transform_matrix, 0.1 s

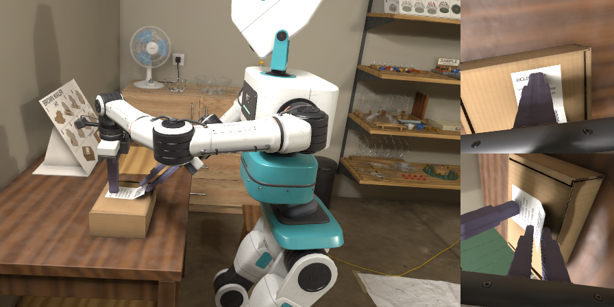R 422 9 99, 73 23 -65, -68 6 -73, 12. L 514 5 86, -1 -14 -99, -9 -99 14, 0. Base. Camera 372 1118 604, -16 -93 -33, -99 14 9
right matrix: 0.128 -0.676 0.726 0.422 -0.972 0.061 0.228 0.009 -0.198 -0.734 -0.649 0.099; gripper: 0.012
left matrix: 0.996 -0.089 -0.010 0.514 -0.089 -0.986 -0.137 0.005 0.002 0.138 -0.990 0.086; gripper: 0.000
base: 0.000 0.000 0.000

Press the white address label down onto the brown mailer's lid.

right matrix: 0.127 -0.678 0.724 0.406 -0.971 0.062 0.229 0.011 -0.200 -0.733 -0.651 0.109
left matrix: 0.996 -0.089 -0.016 0.514 -0.090 -0.986 -0.138 0.005 -0.004 0.139 -0.990 0.079
